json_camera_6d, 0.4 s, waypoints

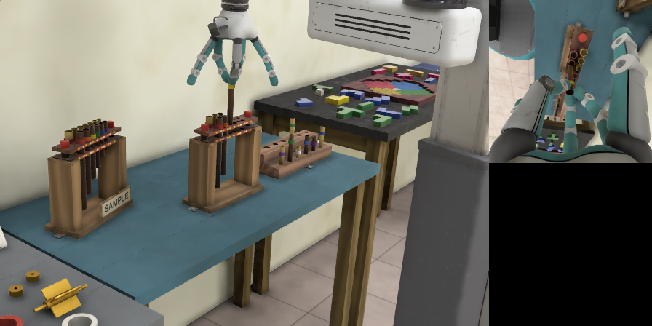R -29 -190 1450, -5 94 35, -20 -35 92, 8, tips 0 -12 146, 93 -30 144, 7 10 146, -7 10 146, -90 -30 145. Base. Camera 1223, 5 -94 -34
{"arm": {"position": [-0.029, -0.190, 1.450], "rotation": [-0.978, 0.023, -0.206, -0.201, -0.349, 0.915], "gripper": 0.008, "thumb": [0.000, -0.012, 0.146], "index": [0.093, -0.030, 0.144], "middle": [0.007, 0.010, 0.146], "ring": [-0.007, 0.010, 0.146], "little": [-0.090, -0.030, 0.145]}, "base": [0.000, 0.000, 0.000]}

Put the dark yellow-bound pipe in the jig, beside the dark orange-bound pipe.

{"arm": {"position": [-0.029, -0.185, 1.451], "rotation": [-0.976, 0.028, -0.215, -0.211, -0.350, 0.913], "gripper": 0.000, "thumb": [0.000, 0.000, 0.138], "index": [0.093, -0.030, 0.144], "middle": [0.000, 0.000, 0.139], "ring": [-0.001, 0.001, 0.139], "little": [-0.090, -0.030, 0.145]}, "base": [0.000, 0.000, 0.000]}
